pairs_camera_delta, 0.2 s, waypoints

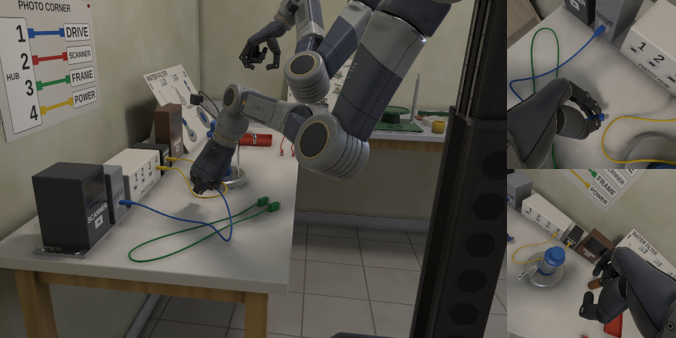R 20 -275 1149, -2 94 33, -99 -6 12, 17, tips 17 24 106, 17 70 107, 6 44 74, -10 40 66, -21 39 60. L -122 34 1003, -13 54 83, 51 -68 52, 5, tips 15 -36 125, 25 -55 126, 6 -58 125, -10 -43 56, -22 -42 51. Base. Camera 433, 2 -94 -33

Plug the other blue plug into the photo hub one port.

R: position x=+0 y=+0 z=+0 rotation rx=+0.1 ry=+0.0 rz=+0.0 grip=-1 thumb thumb_x=+0 thumb_y=+0 thumb_z=+0 index index_x=+0 index_y=-1 index_z=+0 middle middle_x=+0 middle_y=+0 middle_z=-1 ring ring_x=+1 ring_y=+0 ring_z=+0 little little_x=-1 little_y=+0 little_z=+0 | L: position x=-12 y=-1 z=-6 rotation rx=+7.9 ry=-3.8 rz=-8.2 grip=-5 thumb thumb_x=+4 thumb_y=-17 thumb_z=-6 index index_x=-3 index_y=+11 index_z=-4 middle middle_x=+0 middle_y=+7 middle_z=-3 ring ring_x=+0 ring_y=-1 ring_z=-1 little little_x=+1 little_y=+1 little_z=+1
